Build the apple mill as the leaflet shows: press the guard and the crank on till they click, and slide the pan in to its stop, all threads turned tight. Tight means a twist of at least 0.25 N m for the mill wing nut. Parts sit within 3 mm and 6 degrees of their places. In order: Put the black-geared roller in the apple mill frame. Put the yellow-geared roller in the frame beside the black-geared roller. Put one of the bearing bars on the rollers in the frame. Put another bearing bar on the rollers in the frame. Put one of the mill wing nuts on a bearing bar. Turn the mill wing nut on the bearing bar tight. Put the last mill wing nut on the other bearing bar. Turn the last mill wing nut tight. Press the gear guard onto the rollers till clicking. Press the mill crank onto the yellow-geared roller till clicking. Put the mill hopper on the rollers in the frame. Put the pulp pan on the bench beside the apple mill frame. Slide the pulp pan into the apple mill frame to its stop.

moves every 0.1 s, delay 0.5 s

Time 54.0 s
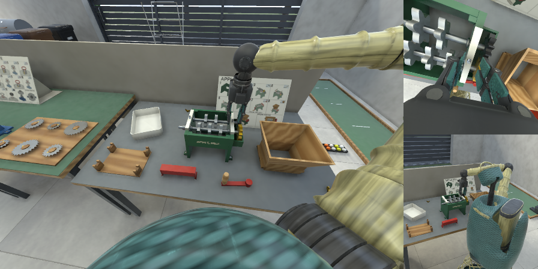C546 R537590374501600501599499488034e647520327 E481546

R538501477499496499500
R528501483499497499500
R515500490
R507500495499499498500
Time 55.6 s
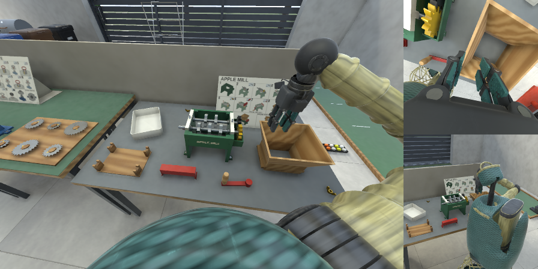C546 R574585352500600501600500500034e673579306 E481546

R505499496e503500492
R507500496e504499489
R508500495501499500500e503498487
R509500494e505499484
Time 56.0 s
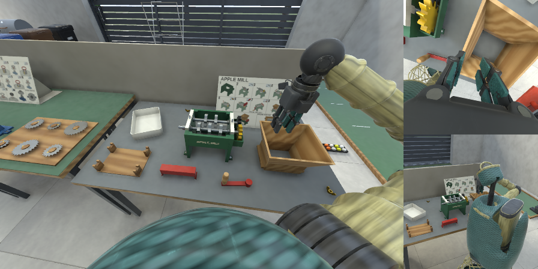C546 R577585350500600501600500501034e674581303 E481546

R509499494500499500500e504500486
R508499494e503499488
R508500495500499499500e503501489
R508500494e503502489
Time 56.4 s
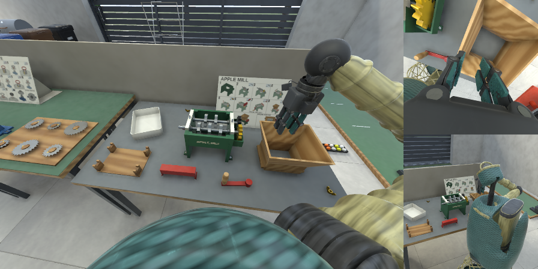C546 R580585349500600501600500502034e675581299 E481546

R508499494500499500500e503500487
R508500494e503498485
R508500495500499500500e502499487
R513499492e503499480
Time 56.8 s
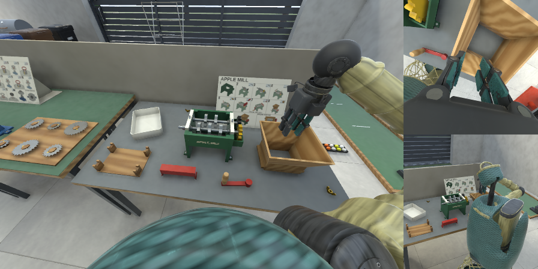C546 R584585346500600501600500504034e677581292 E481546

R522500486500498500500e506502464
R530500480500497500500e506500451
R536499477500496500500e506501440
R541499475499496500500e503500433
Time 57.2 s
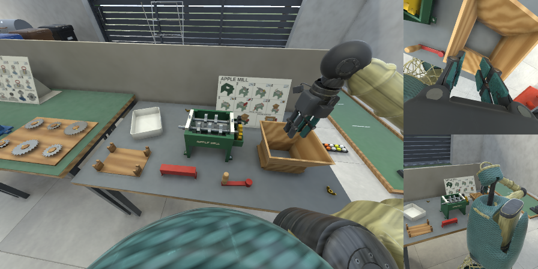C546 R587585344500600501600500505034e678581287 E481546

R545500472499496500500e499499426
R546501471500496500500e493490421
R544505472500496499500e488479418
R541511474500496499500e481470420
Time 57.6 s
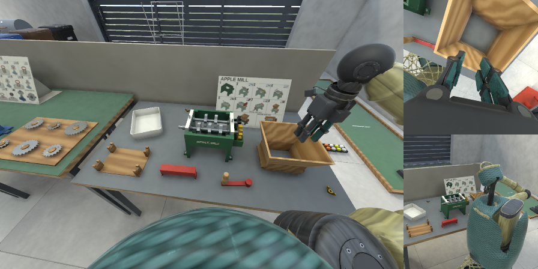C546 R597585338500600501600500508034e681582271 E481546

R538519476500496499500e477471426
R535528478500495499500e478488440
R529538482500496500500
R520546488500497500500
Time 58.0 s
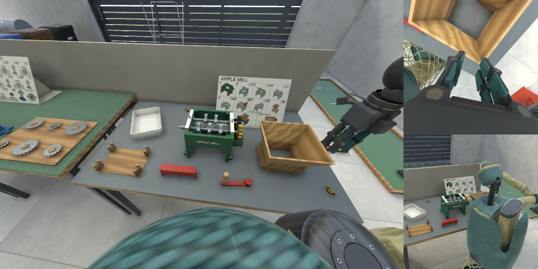C546 R616585327499600501599501515034e680581239 E481546

R511549493500497499500
R504546497
R500542499501499500500
R499538500501499500500
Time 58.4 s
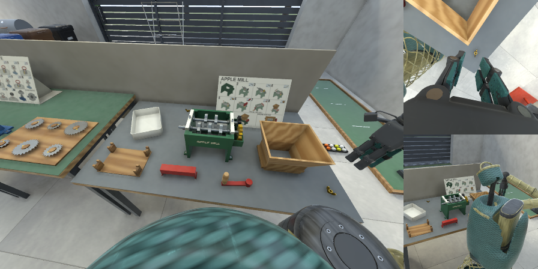C546 R634594316500600500598500521034e672571208 E481546

R499532501e499511498
R498525501500499499500e500511499
R498518500500499500500
R499513500
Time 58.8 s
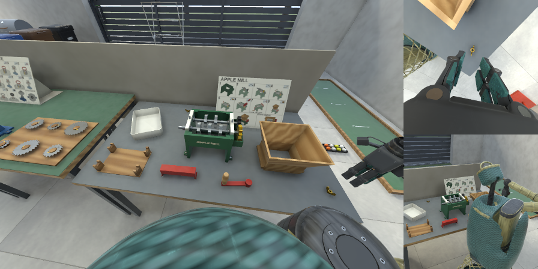C546 R640614312500600499597500525034e667576197 E481546

R499509500
hold
hold
hold
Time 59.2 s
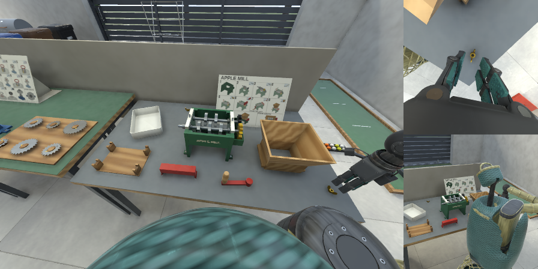C546 R640627312500600500596500527034e666579195 E481546

hold
hold
R500499500
hold
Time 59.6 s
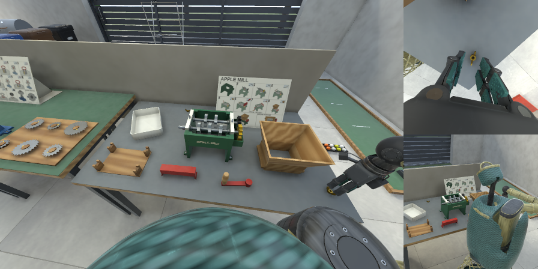C546 R640633312500600500596500527034e666580195 E481546

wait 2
R501507501
R502514503
R502519503
R501521502
R500518501e500507500
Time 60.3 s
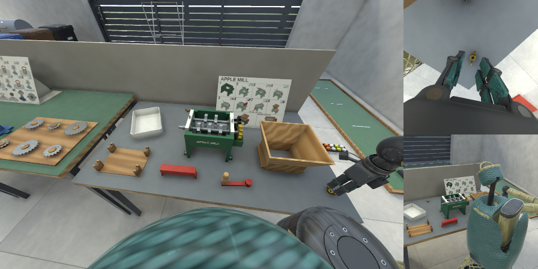C546 R640632312500600500596500527034e666580195 E481546

R500514500
R500508499
hold
hold
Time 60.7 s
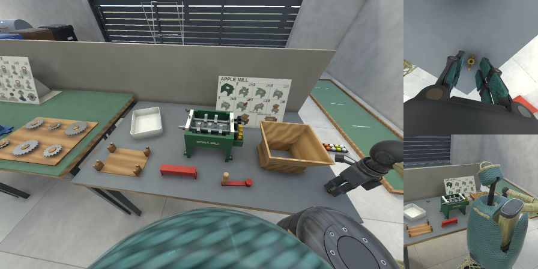C546 R641639313500600499596500527034e666581196 E481546

R500499500500499499466
hold
hold
hold
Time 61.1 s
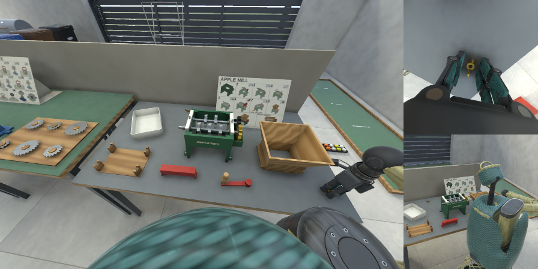C546 R641645313500600500596500527034e666583196 E481546

R499498500
R499491500
R499483500
R500476500
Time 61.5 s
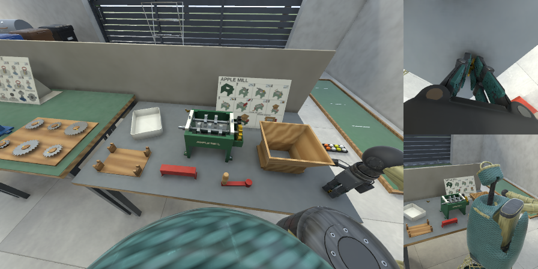C546 R641645313501600500596499528011e667583196 E481546

R500472500e501498501
R499475500
R499481500
R500489500
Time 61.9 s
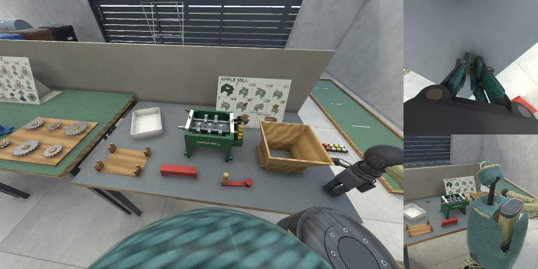C546 R641642314501600500596499528011e666582196 E481546

hold
hold
hold
R499499500
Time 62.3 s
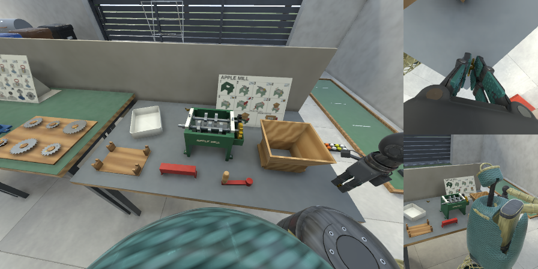C546 R641629314501600500596499528011e667578196 E481546

R499494500e500493499
R500485500
R500474500
R499464500500499500500
R499455501
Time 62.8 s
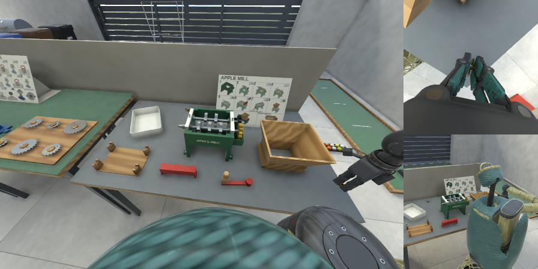C546 R641628314501600500596499528011e667578196 E481546

R497448502500499500500
R493447504500498500500e508492518
R487448508499497500500e513493527
R478454514499497501500e515486537
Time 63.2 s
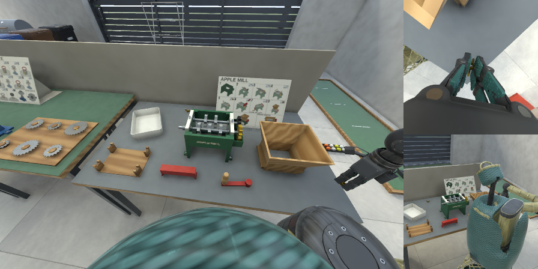C546 R642624314501600500596499528011e667577197 E481546

R468462519499497501500e517484543
R460472523499497500500
R455482526500497500500
R453492528500496501500
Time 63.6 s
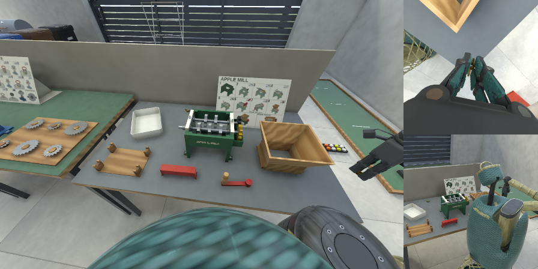C546 R640602314501600501595499530011e669572201 E481546

R452497528500496501500
R451500529500497500500
R451501529500497501500
R451501528500496501500
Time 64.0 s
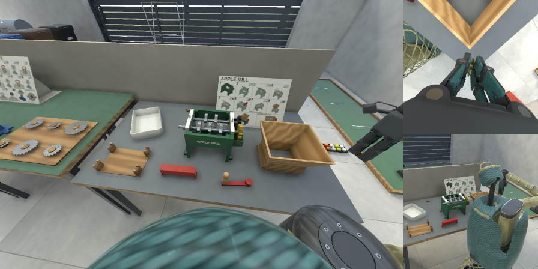C546 R627584322501600500594499534011e676566219 E481546

R451501528500496501500
R451501528500497500500
R453501528500497500500
R454501527500497501500
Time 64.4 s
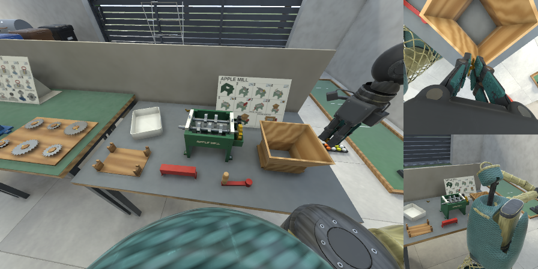C546 R607582334501600500592499539011e681562248 E481546

R454501526500497501500
R453501526500497500500e470511569
R453501527501497500500
R454500527501496500500
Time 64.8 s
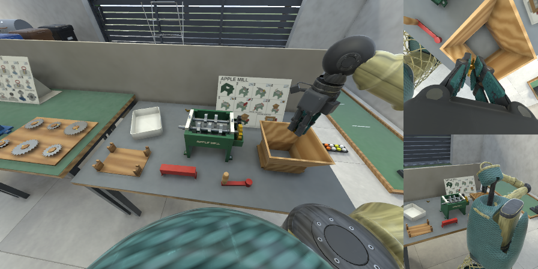C546 R585583346501600500590499544011e679566283 E481546

R457501525
R461501522500498500500
R466500519501497500500
R471500516
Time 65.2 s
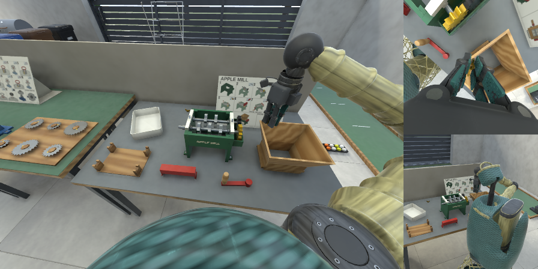C546 R565584358501600499588500548011e667573317 E481546

R477502512501498501500
R484505509
R492509504
R498512501
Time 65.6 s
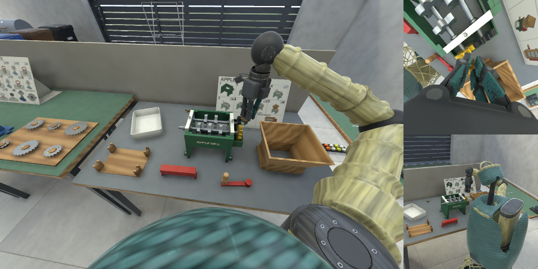C546 R546584369501600499586500552011e652576341 E481546

R500512500500500500500
R500509499
R499505499
Re511467488
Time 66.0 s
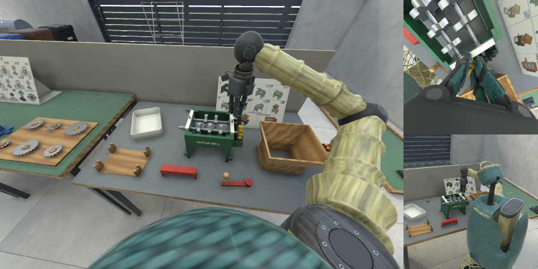C546 R536586375501600500584500554011e643577350 E481546

Re514448483
hold
R501498500
hold
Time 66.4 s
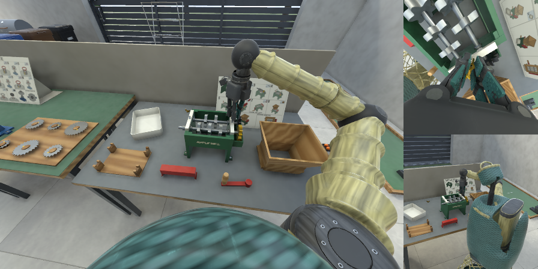C546 R535591375500600500584500554011e644578349 E481546

hold
hold
R500502499
R501505500
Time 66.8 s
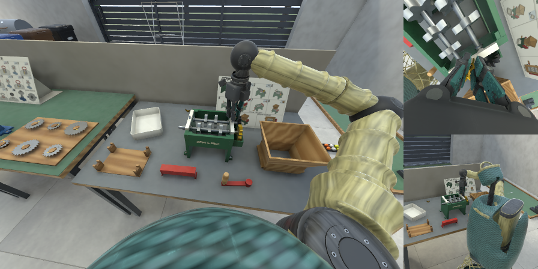C546 R535591375501600500584499555011e646567347 E481546

R501506500
R500505500
R499504500
R499505500
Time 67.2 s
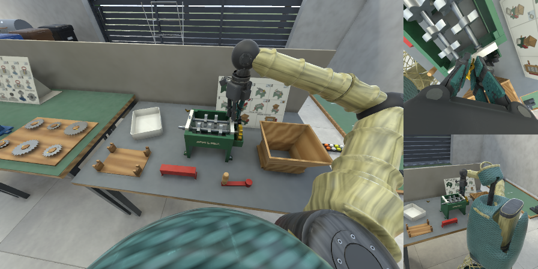C546 R536590375500600500584500554011e647564345 E481546

R499508500
R500509500
hold
hold
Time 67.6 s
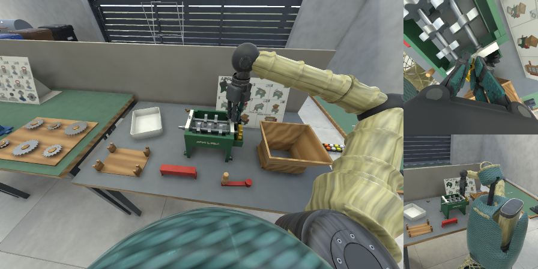C546 R536592375500600500584500554011e648565345 E481546

R501502501500508500500
R501502501500518500500
R500502501501532500500
R500502501501545500500e501501499
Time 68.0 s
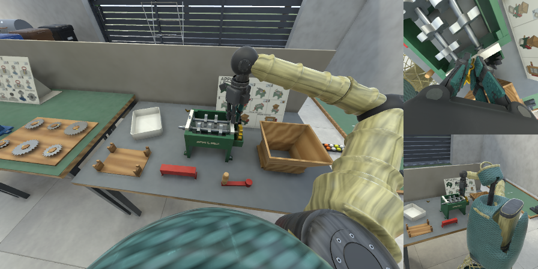C546 R536595375500600500584500554011e648566344 E481546

R501501501500551500500
R501501501500552499500
R501501501500552499500e501497499
R501501501500552499500
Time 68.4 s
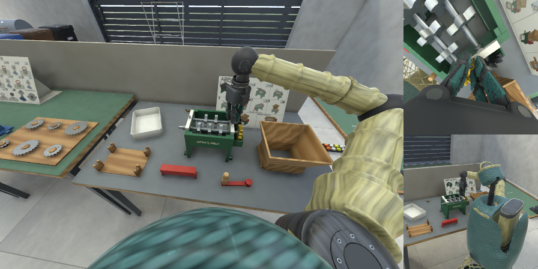C546 R536595375500600500590500543011e648565344 E481546

R501501501500552499500e500499500
R501501501501552499500
R501501501501552499500
R501501501500552500500e500499499
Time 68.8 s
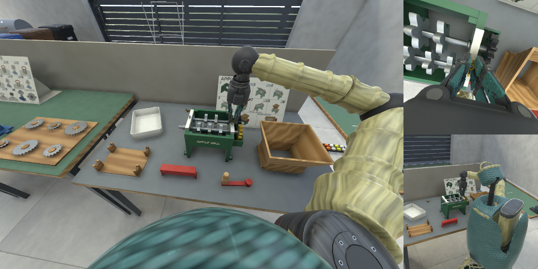C546 R536594375500600500596500474011e649564344 E481546

R501501501500540500500
R501501500500520499500
hold
hold
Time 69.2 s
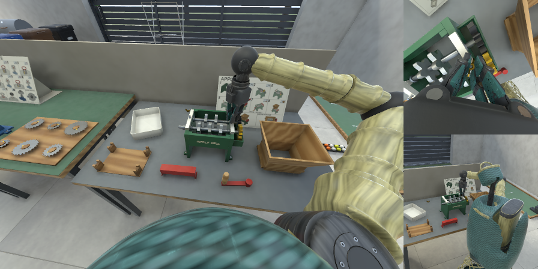C546 R536594375500600500550500413011e649563344 E481546

R501501500500500500535
R501501500500496500500
R501501500500479500500
R500500500500461500500e499502501
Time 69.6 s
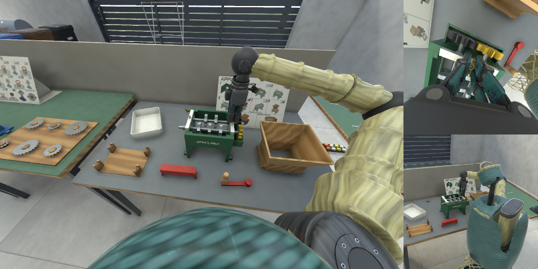C546 R536595375500600500497500400011e649562343 E481546

R499499500500452500500
R499499500500450500500e499504502
R499499500500450500500
R499500500500450500500
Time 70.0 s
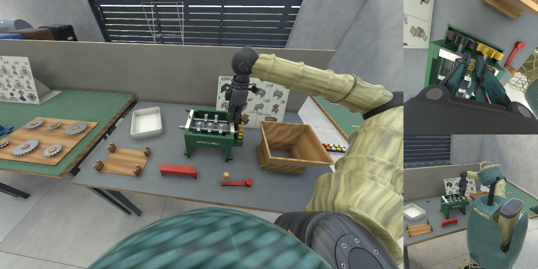C546 R536595375500600500499500400023e649563343 E481546

R500500500500451500500e499503501
R500500499500451500500
R500500500500450500500
R499499500500450500500e499505502
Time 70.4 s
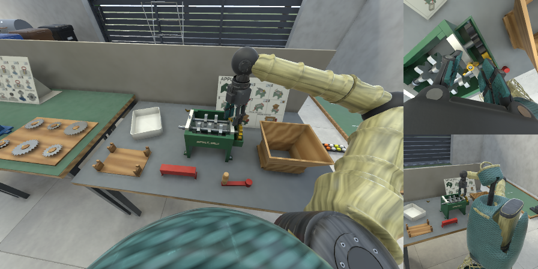C546 R536595375500600500561500421046e649563343 E481546

R499500499500450500500
R500501499499450500500
R500499500500451500500
R499499500500451500500e499505502
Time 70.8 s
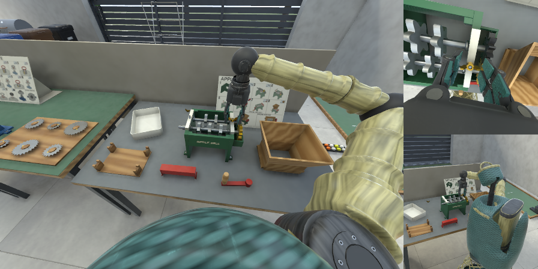C546 R536595375500600500599500484046e649564344 E481546

R499500499500450500500
R499501500500450500500
R500499500500450500500
R499499500499451500500e501504501
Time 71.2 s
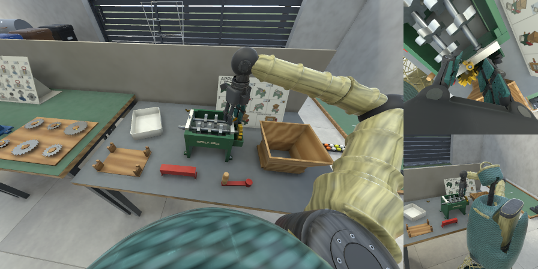C546 R536595375500600500582500557046e648565344 E481546

R499499500499451500500
R500500500500451500500
R500500499500450501500e499503500
R499500499500450501500
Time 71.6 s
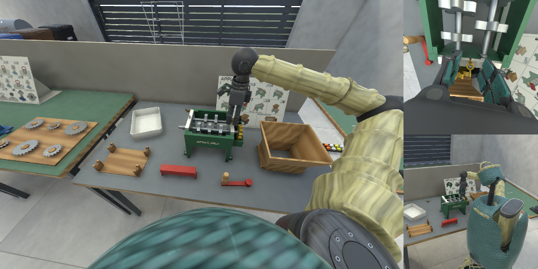C546 R536595375500600500521500598046e648567344 E481546

R499500500500451500500e498504502
R500499500500450500500
R500500499500450500500
R500500499500451500500e499503501
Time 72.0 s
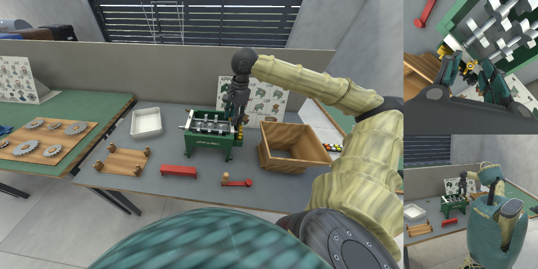C546 R536595376500600500449500586046e648567345 E481546

R499500500500451500500
R499500500500450500500e500504501
R499500499500451500500
R499500500499451500500e499504502
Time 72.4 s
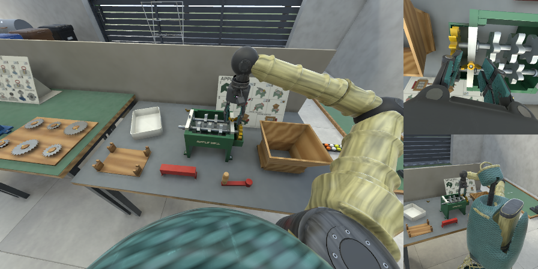C546 R536595375500600500404500526046e648568345 E481546

R499499500499450500500
R500500500500461500460
R500499499500481500460
R500499499500506500460e500502500
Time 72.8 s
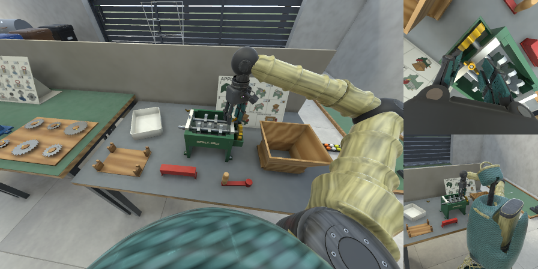C546 R536595375500600500412500453046e648570345 E481546

R499500500500531500500
R501500500500546500500
R501500500501550500500e501497498
R500500500501551499500
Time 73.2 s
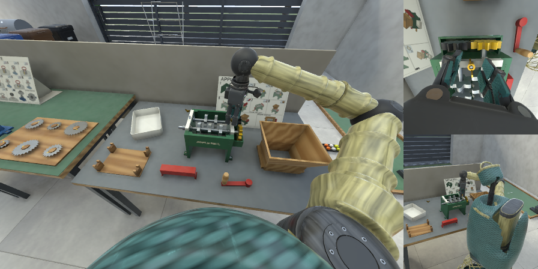C546 R536595375500600500462500408040e647571346 E481546

R500500501500552499500e501498500
R500500501500552500500
R501500500500551499500e500500500
R501500500500551499500
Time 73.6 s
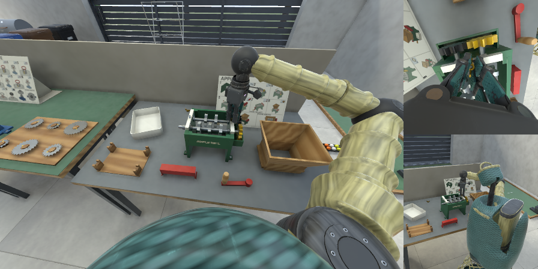C546 R536595375500600499433500426010e647570345 E481546

R501500500500551499500
R501500500500551499500e499497500
R501500501500551499500
R501499500500551499500e500499500
